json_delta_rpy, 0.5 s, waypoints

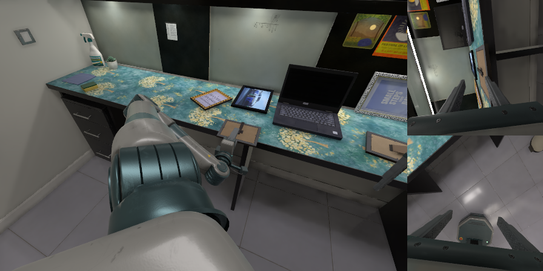R 596 87 206, 0 0 -100, 0 -100 0, 128. L 440 601 56, 69 71 -15, -11 -11 -99, 56. Head 69 41. Camera 85 81 604, 27 70 -66, 93 -36 0

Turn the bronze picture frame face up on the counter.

{"right": {"position": {"x": 0.2, "y": 0.1, "z": -0.2}, "rotation": {"roll": 0.0, "pitch": -0.1, "yaw": 0.0}}, "left": {"position": {"x": 21.4, "y": 18.4, "z": -50.4}, "rotation": {"roll": 6.4, "pitch": -5.9, "yaw": -0.2}}}
